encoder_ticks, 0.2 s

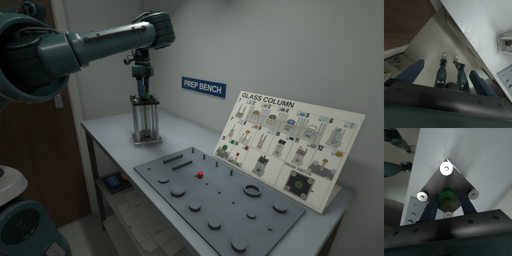R joints 111 43 -111 87 -74 84 128, 514 -244 234, 0 1 -100, 100 4 0, 49. L joints 109 39 -82 108 -70 104 -107, 393 137 338, 0 0 -100, 0 -100 0, 110. Torso joints 489. Base. Camera -299 -676 412, 91 22 -36, 25 -97 3
3315,2537,781,3042,1210,3008,3508,49,3283,2491,1117,3279,1257,3229,829,110,489,0,0,2048

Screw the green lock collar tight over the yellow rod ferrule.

3295,2542,812,3043,1192,3025,3199,49,3283,2491,1117,3279,1257,3229,829,110,489,0,0,2048
